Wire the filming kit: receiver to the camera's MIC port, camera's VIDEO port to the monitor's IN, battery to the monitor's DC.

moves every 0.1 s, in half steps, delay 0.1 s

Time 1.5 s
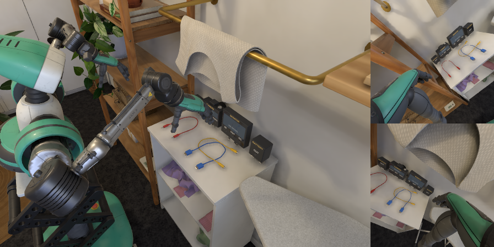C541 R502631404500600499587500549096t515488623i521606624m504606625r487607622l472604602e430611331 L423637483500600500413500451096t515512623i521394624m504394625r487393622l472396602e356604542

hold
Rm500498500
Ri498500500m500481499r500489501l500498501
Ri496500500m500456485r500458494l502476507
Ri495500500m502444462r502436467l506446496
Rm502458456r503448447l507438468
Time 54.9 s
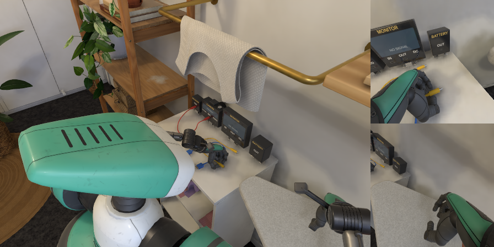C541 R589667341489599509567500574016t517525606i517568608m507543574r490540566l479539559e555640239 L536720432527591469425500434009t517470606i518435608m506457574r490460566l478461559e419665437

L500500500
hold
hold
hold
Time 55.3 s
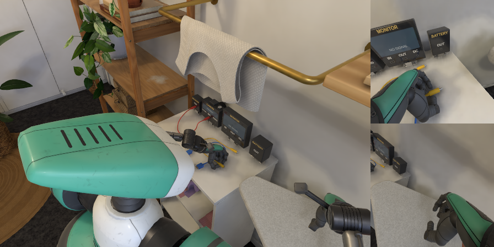C541 R589667341489599509567500574016t517525606i517568608m507543574r490540566l479539559e555640239 L536720432527591469425500434009t518470606i518435608m506457574r490460566l478461559e419665437

Lt500501500i499500500
hold
Lt500499500i500501500
Lt500495500i501505500
L500500498
Li501505500
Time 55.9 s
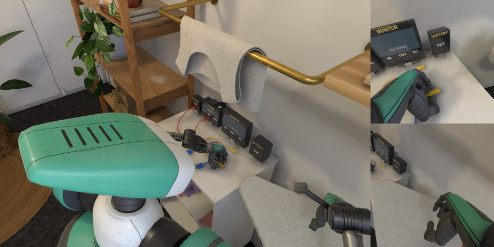C541 R589667341489599509567500574016t517525606i517568608m507543574r490540566l479539559e555640239 L536720432527591469425500434006t518468606i518438608m506457574r490460566l478461559e420665437

Li500505500
Lt500499500i500505500
Lt500502500i500501500
Lt500500499i500502498r500500499
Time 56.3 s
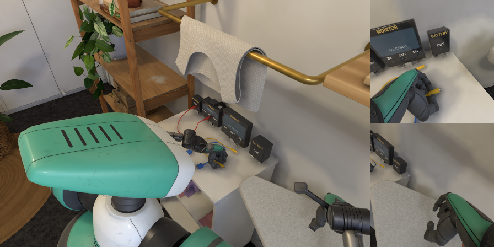C541 R589667341489599509567500574016t517525606i517568608m507543574r490540566l479539559e555640239 L536720432527591469425500434002t518467607i518442608m506457574r490460566l478461559e419665437

Lt501496497i501504497m500500497r500500497l501500498
Lt501494497i501505497
Lt500497499i500503499m500500497r500500497l501499497
Lm500500497r500500497
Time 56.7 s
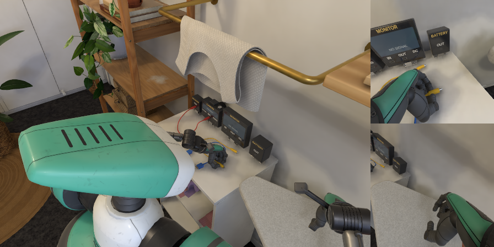C541 R589667341489599509567500574016t517525606i517568608m507543574r490540566l479539559e555640239 L536720432527591469425500434001t518466605i519443607m506457571r490460564l479461557e419665437

Lt500499500m500500497r500500497l500500498
Lm500500497l500500498
Lm500500497r500499498
Lm500499498
L500496500
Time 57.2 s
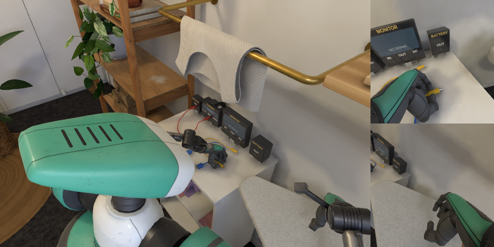C541 R589667341489599509567500574016t517525606i517568608m507543574r490540566l479539559e555640239 L536720432527591469425500434001t518466606i518443608m506457567r490460560l479460555e419665437

L498492502
L493486508
L487480515
L477482527500502500500
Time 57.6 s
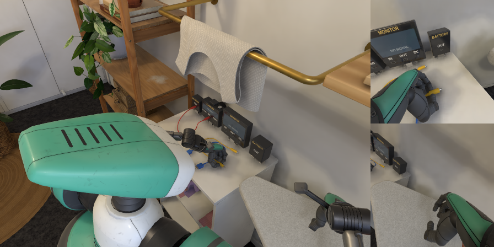C541 R589667341489599509567500574016t517525606i517568608m507543574r490540566l479539559e555640239 L535718433527591469425500434001t518466606i518443608m506456566r490459560l479460554e419664437

L466490540
L461496547500504498500
L460500550
L464506543500502500500
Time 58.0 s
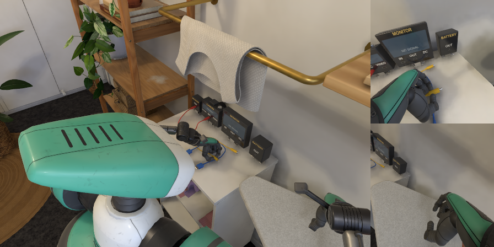C541 R589667341489599509567500574016t517525606i517568608m507543574r490540566l479539559e555640239 L530716439526591469424500435001t518466606i518443608m506456566r490459560l479460554e412661437

L470510533
L478512523
L488508513
L495504505
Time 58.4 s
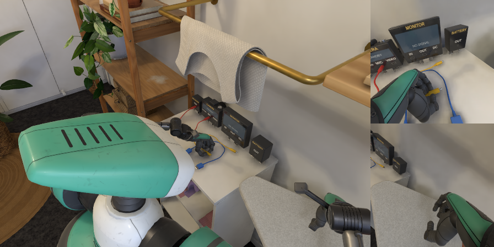C541 R589667341489599509567500574016t517525606i517568608m507543574r490540566l479539559e555640239 L522718448526591469423500436001t518466606i518443608m506456566r490459560l479460554e407660437

hold
hold
hold
hold
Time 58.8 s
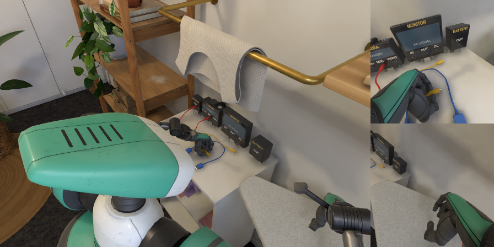C541 R589667341489599509567500574016t517525606i517568608m507543574r490540566l479539559e555640239 L521718449526591469423500436001t518466606i518443608m506456566r490459560l479460554e407660436

hold
L500504500
L500508500
L500510500
L500510500e502496502
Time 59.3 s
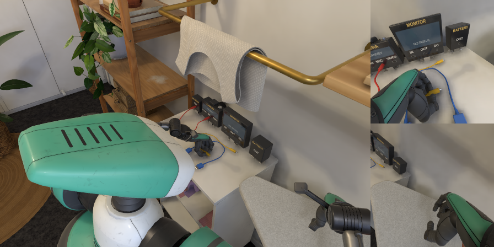C541 R589667341489599509567500574016t517525606i517568608m507543574r490540566l479539559e555640239 L521719449526591469423500436001t518466606i518443608m506456566r490459560l479460554e407661436

L500508500
L500498500t499498499r499499499l500499499
hold
L500500500m500500499l500499499
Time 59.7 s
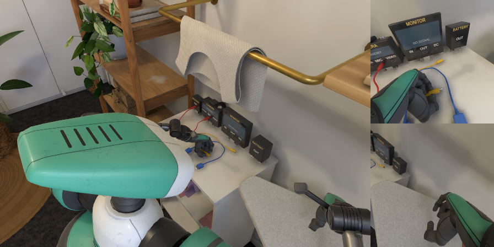C541 R589667340489599509567500574016t517525606i517568608m507543574r490540566l479539559e555640239 L521720448526591469423500436001t518466606i518443608m506456566r490459559l479460554e407660437

Lr500499499
hold
hold
L500498500i500502499
Lt500499500i500501500
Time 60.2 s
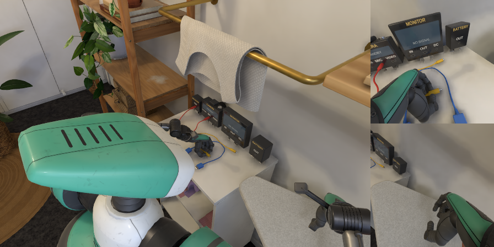C541 R589667341489599509567500574016t517525606i517568608m507543574r490540566l479539559e555640239 L522720448526591469423500436001t517465606i518443608m506456565r490458558l478459553e407660437

Lt500501500i500499500
L498498500t500502500i500498500
Lt500503500i500498499
L500498500t500503500i500497499
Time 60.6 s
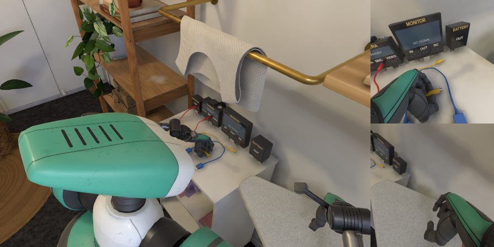C541 R589667341489599509567500574016t517525606i517568608m507543574r490540566l479539559e555640239 L521720449526591469423500436003t517467606i518441608m506456565r490458558l478459553e407660437

Li499496500m500500502r500500502l500500502
Lm500501505r500502503
Lm500500506r500502504l501502503
L500496500t500505500i499494500m500500506r500500502l501502503
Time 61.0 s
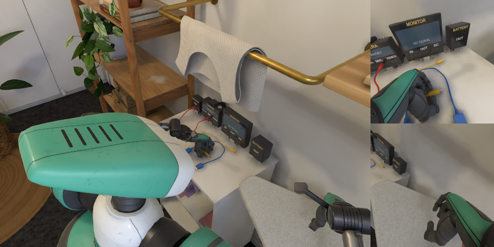C541 R589667341489599509567500574016t517525606i517568608m507543574r490540566l479539559e555640239 L521720449526591469423500436008t517470606i518437608m506456568r490459561l478459555e407660437

L500490500t500510502i499490500m500500504r500500502
L500474498500502500500t499509502r500500502l500501502
L500452498t499505500r500500502l500500502
L497442495500512500500m500500501r500500502
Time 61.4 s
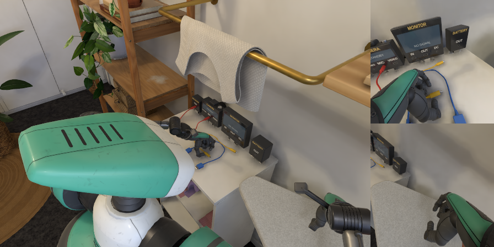C541 R589667341489599509567500574016t517525606i517568608m507543574r490540566l479539559e555640239 L521716449526591468423500436021t517479608i517428608m506456573r490460563l478461558e407659437

L496442491502528500500r500500502
L495456485500546500500
L494472481500562500500
L492486475500574500500
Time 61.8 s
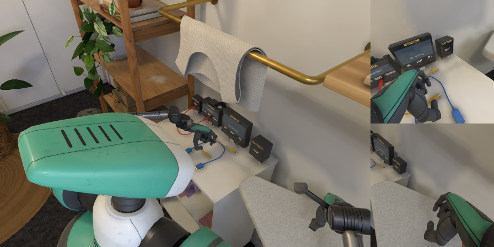C541 R589667340489599509567500574016t517525606i517568608m507543574r490540566l479539559e555640239 L520705446517591463409500457022t516479606i517427608m506456574r490460565l478461559e406656437

L492492473502580498500
L494496473502582498500
L492502473502580500500
L492510471502580500500
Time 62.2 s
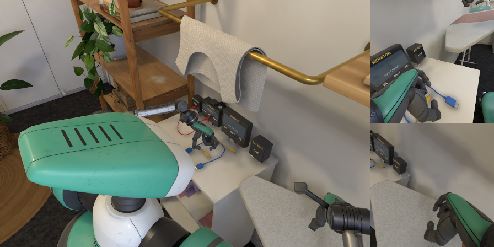C541 R589667341489599509567500574016t517525606i517568608m507543574r490540566l479539559e555640239 L518704441497591460400500508022t516479606i517427608m506456574r490460566l478461559e416659438

L492516471502580500500
L492520471500578500500e585500494
L490524474502574502500
L491528479502562502500
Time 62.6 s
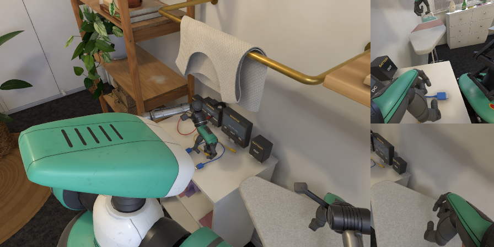C541 R589667341489599509567500574016t517525606i517568608m507543574r490540566l479539559e555640239 L515708434473591469426501567022t516479606i517427608m506456574r490460566l478461559e433661438

L495532485500542500500
L496530493500522500500
L498522498
L500510500
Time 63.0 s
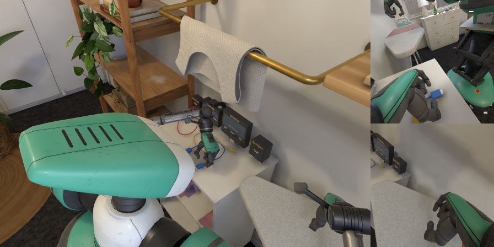C541 R589667341489599509567500574016t517525606i517568608m507543574r490540566l479539559e555640239 L513714432465591478447500585022t516479606i517427608m506456574r490460566l478461559e443663435

hold
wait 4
L500502498
L499506496502502502500
L499508496
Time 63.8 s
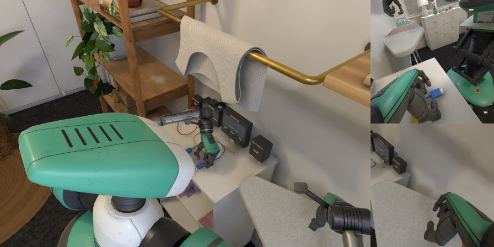C541 R589667341489599509567500574016t517525606i517568608m507543574r490540566l479539559e555640239 L513715432466591478447500585022t516479606i517427608m506456574r490460566l478461559e444663435

L502508498
L500510500
L500512500
L500512500
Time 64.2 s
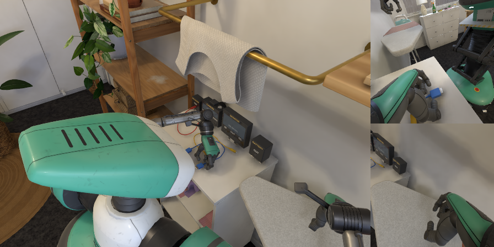C541 R589667341489599509567500574016t517525606i517568608m507543574r490540566l479539559e555640239 L514717431465591479447499585022t516479606i517427608m506456574r490460566l478461559e444664434

L500510498
L500510498
L500510500
L500510502
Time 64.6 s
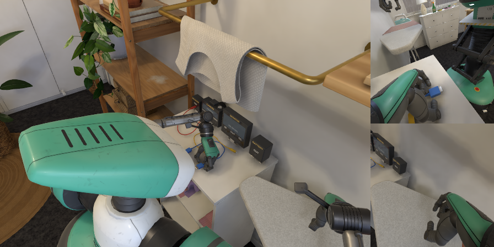C541 R589667341489599509567500574016t517525606i517568608m507543574r490540566l479539559e555640239 L513720431465591479448499585022t516479606i517427608m506456574r490460566l478461559e445665434

L500500500
hold
hold
hold
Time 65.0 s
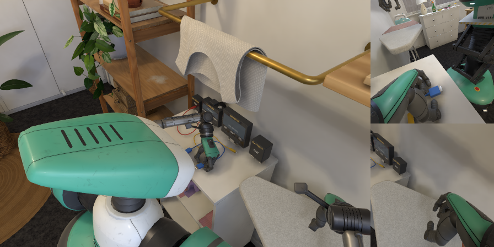C541 R589667341489599509567500574016t517525606i517568608m507543574r490540566l479539559e555640239 L513720431465591480448499585022t517479606i517427607m506456574r490460566l478461559e445665434

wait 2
Lt500498500i500503500
Lt500495500i500505500
hold
Li501505500
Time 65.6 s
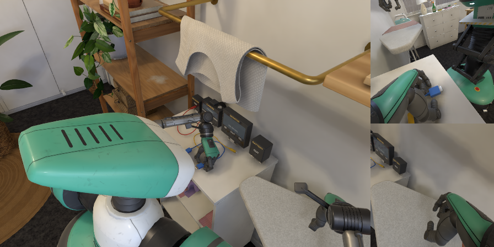C541 R589667341489599509567500574016t517525606i517568608m507543574r490540566l479539559e555640239 L513720431465591480447499585019t517477606i517430607m506456574r490460566l478461559e445665434

Lt500498500i500505500
Li500505500
Lt501498500i501505500
Lt501497500i501505500
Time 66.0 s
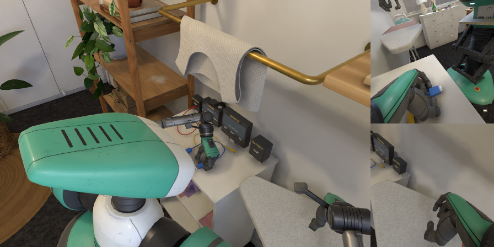C541 R589667341489599509567500574016t517525606i517568608m507543574r490540566l479539559e555640239 L513720431465591480447499585013t517474606i518436608m506456574r490460566l478461559e445665434

Lt501496500i501505500
L500498500t500499500i500501500
Lt500498499i500502498m500500499
Lt500496498i501504497m500500497r500500497l501499498
